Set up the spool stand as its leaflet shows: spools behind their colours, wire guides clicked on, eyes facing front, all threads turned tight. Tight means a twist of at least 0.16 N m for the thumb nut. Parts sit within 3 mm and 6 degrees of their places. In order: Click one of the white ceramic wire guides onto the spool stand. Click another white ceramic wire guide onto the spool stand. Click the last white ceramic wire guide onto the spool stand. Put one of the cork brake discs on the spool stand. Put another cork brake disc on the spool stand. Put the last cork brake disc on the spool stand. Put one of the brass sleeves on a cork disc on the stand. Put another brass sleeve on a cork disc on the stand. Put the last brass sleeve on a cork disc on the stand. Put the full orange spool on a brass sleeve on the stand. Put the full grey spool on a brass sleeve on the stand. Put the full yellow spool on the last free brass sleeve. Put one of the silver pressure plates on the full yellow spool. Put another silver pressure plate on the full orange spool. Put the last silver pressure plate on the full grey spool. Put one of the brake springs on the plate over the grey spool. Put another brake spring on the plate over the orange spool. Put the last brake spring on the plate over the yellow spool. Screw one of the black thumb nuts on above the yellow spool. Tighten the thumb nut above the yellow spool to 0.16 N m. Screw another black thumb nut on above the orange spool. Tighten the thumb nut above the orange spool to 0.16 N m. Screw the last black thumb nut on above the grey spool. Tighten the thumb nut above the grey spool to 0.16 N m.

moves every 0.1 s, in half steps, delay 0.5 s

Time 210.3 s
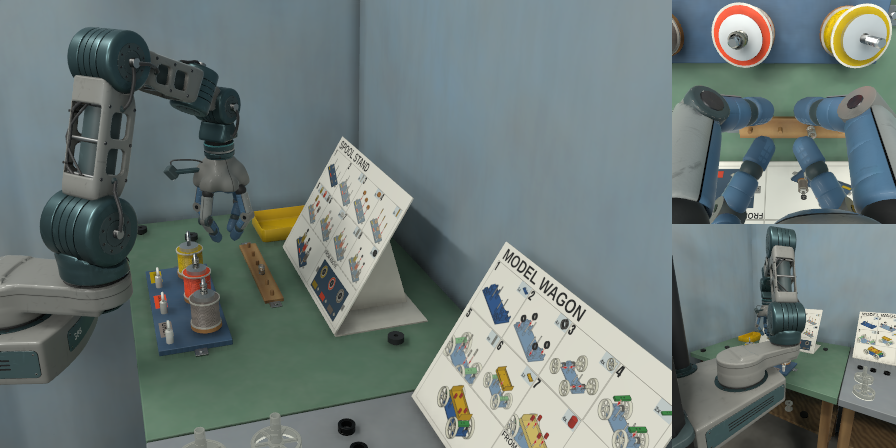C522 R443646603499600501546500589031t500475657i525500658m500525657r475500658e410548543

R505510503
hold
hold
R500518502
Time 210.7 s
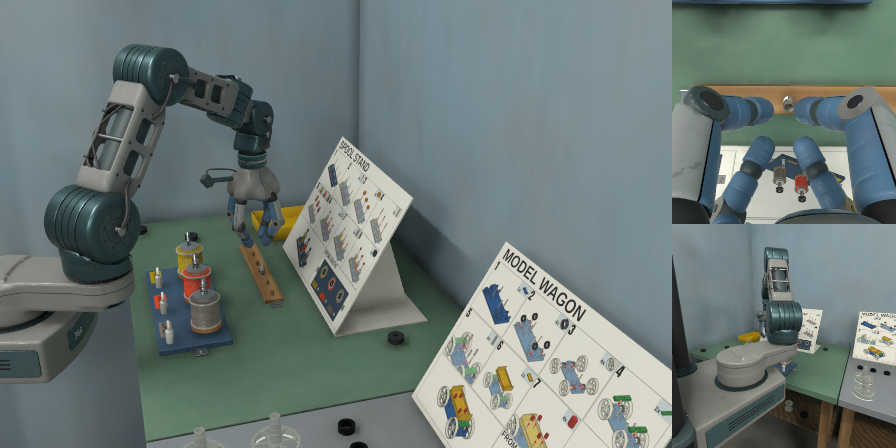C522 R455656616499600499546501589031t500475657i525500658m500525657r475500658e421557561

R502538501
R504554501
R504558499
R502550500
